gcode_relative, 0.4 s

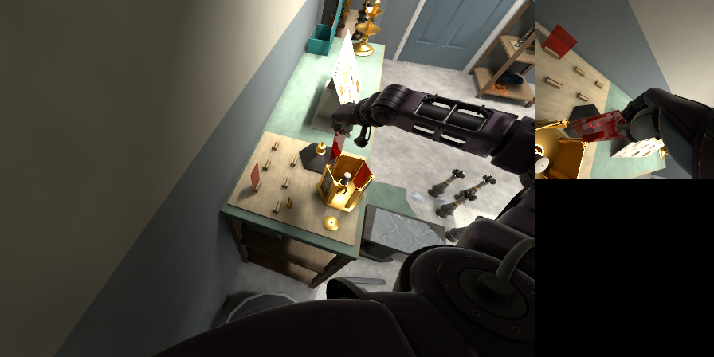R 497 -375 269, 16 -30 -94, 89 45 0, 0, tips 13 36 103, 19 45 105, 6 44 105, -9 36 47, -18 35 43. Base. Head -18 56. Camera 118 -26 719, 53 -17 -83, -31 -95 0

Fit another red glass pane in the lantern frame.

G91 G1 X-0.2 Y-0.1 Z-1.7 A-0.1 B0.1 C1.3 S0.0
M100 (thumb) -1.1 -1.0 0.0
